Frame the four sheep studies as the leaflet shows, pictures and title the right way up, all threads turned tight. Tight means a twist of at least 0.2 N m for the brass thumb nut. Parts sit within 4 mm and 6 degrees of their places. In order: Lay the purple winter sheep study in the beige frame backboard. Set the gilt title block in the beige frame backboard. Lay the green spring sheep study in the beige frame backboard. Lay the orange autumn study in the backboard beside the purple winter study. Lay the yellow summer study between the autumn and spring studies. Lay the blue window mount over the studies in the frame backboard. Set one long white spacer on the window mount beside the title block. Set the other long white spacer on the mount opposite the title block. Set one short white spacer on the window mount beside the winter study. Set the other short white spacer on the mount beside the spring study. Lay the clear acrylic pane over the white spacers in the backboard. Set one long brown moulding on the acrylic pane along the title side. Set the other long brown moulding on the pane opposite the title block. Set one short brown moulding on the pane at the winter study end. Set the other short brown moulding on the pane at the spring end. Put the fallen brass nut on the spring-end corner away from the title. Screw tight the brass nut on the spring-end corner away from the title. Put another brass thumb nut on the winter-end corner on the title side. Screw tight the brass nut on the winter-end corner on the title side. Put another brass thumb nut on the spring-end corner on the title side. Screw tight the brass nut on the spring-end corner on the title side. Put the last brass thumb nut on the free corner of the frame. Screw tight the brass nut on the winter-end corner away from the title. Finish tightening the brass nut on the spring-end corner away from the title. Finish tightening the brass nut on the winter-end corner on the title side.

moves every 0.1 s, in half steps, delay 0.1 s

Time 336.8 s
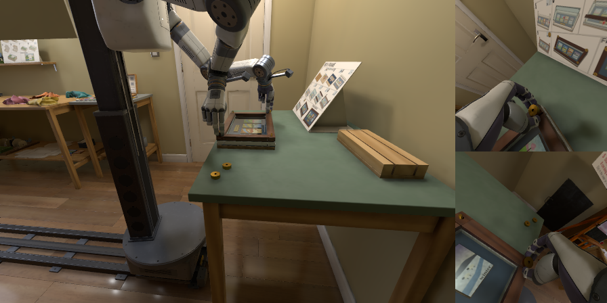C523 R495555417500600500489500401019t515529624i524563626m506562625r491540565l479539558e508471373 L551555496499600500469500405021t515471624i524435625m506436625r490460566l479461559e483508529

R500500500500520500500i498489497m499490496r500500497l501501497 L500500500500520500500i499506498r500500497l501500497
R498500501500564500500i498489496r500500497 L500500500500562500500t502486496m500508497r500500497e488496565
R498500501500598500500l500500498 L501500502500596500500i499506498l501499498
R498500501500608500500r499500497l500500498 L501500502500608500500t500486496r500500497l500500498
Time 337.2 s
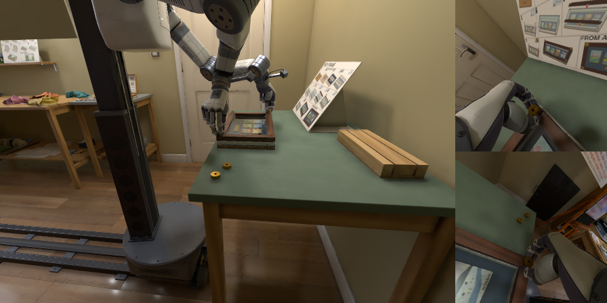C523 R495555418500600500459500409018t515530624i524563626m505562625r491540561l479540555e507472372 L551555496499600501442500418019t516470624i523436625m506437625r490460562l479461556e482508535

R498500501500608500500 L500500500498608501500t500484495i499507498m499508497r500500497l500500498e480470609
R498500501502610499500r500501497l500501498 L500500500498610501500t500482494i499508498m499509496l500500498
R498500501502608499500e454498438 L500500500498610501500t500481494r500499497l500499498
R497498499502610499500 L500500500497610499500l500499498
